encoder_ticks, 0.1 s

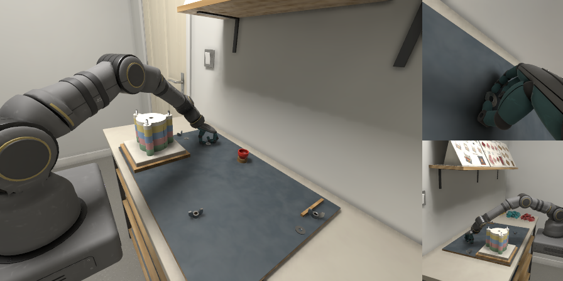R joints -33 63 -2 60 -44 43 86, 610 243 9, 0 0 -100, 91 -42 0, 10, tips 14 23 90, 15 54 91, 6 36 61. Torso joints 570. Base. Camera 169 -379 409, 53 72 -45, 82 -57 5
1674,2766,2022,2733,1552,2543,3024,10,14,23,90,15,54,91,6,36,61,570,0,0,2048

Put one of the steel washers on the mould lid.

1675,2766,2023,2737,1550,2536,3020,0,14,28,88,15,48,89,6,36,59,570,0,0,2048
